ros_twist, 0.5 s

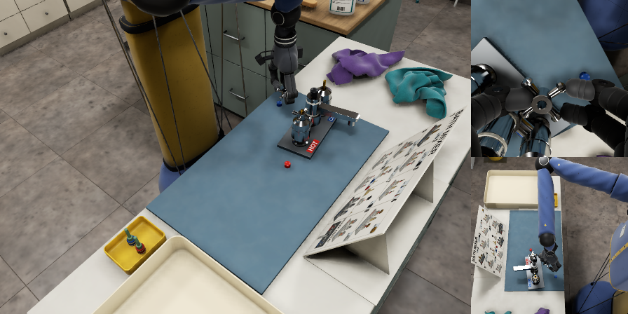R 527 11 112, 0 0 -100, -89 46 0, 30, tips 0 -28 159, 15 25 160, -15 23 160. Camera 1189 -670 885, -54 39 -74, 64 76 -7

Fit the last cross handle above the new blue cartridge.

twist: {linear: {x: 0.086, y: 0.137, z: 0.122}, angular: {x: 0.01, y: 0.00, z: -0.02}}
gripper: {position: 0.015}
thumb: {thumb_x: 0.000, thumb_y: 0.000, thumb_z: 0.000}
index: {index_x: 0.000, index_y: 0.000, index_z: 0.000}
middle: {middle_x: 0.000, middle_y: 0.000, middle_z: 0.000}
